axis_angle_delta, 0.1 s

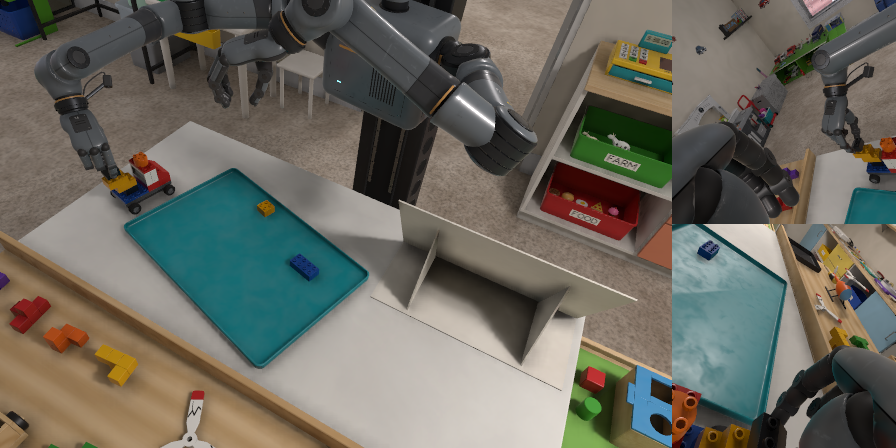R 629 -360 886, 0 3 -100, 36 93 3, 13, tips 17 26 123, 25 67 124, 6 45 63, -14 43 56. L 506 -35 1162, 11 -14 -98, -62 76 -18, 28, tips 17 -21 124, 25 -65 125, 6 -67 125, -14 -66 121. Base. Camera 1008 502 1607, -59 -36 -72, -59 80 8

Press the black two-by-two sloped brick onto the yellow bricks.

right position: 0.0 0.0 0.0; rotation: 0.98 0.13 0.14 0.1; gripper: 0.0; thumb: 0.5 2.6 -0.9; index: -0.2 -2.5 -0.9; middle: 0.0 0.0 0.0; ring: 0.0 0.0 0.0
left position: 0.6 -5.2 -0.5; rotation: -0.81 -0.47 0.34 1.4; gripper: 1.9; thumb: 0.0 -0.6 0.0; index: 0.0 0.5 0.0; middle: 0.0 0.5 0.0; ring: 0.0 0.5 0.0
base: 0.0 0.0 0.0
